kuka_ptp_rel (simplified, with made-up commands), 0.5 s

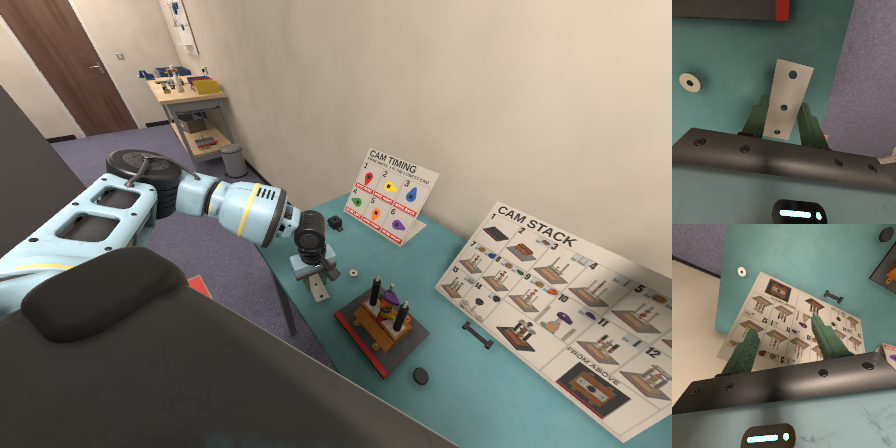R joints 121 58 -99 98 -77 98 -150, 445 -345 320, 0 0 -100, -18 98 0, 70. L joints 100 50 -119 109 81 -63 114, 405 267 47, 1 0 -100, -80 60 -1, 38. Torso joints 513. Base. Camera 94 39 597, 68 35 -65, 46 -89 0

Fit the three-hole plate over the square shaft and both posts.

R: PTP_REL {A1 -0.06, A2 -0.06, A3 -0.03, A4 -0.05, A5 -0.01, A6 -0.03, A7 0.00}
L: PTP_REL {A1 8.94, A2 -6.06, A3 6.47, A4 6.18, A5 9.08, A6 -9.76, A7 14.74}
L: GRIP(27.2)
